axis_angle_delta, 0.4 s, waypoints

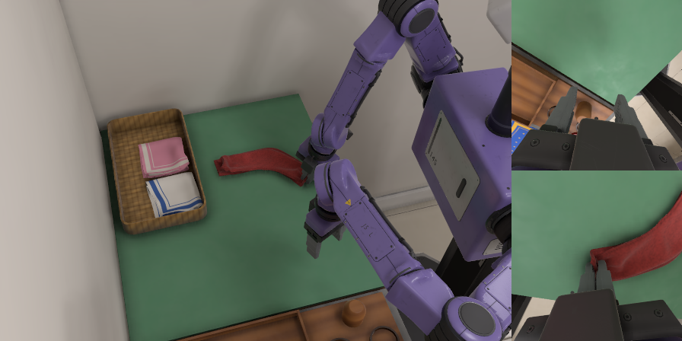R 371 -203 795, 13 -15 -98, 62 -76 20, 6. L 417 78 931, 0 0 -100, -87 -49 0, 59. Base. Camera 688 678 1976, -12 -61 -78, -98 19 1

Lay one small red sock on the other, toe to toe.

right position: 4.8 -2.8 7.2; rotation: 0.23 0.53 0.81 24.6; gripper: 0.0
left position: 0.1 -0.1 0.0
base: 0.0 0.0 0.0
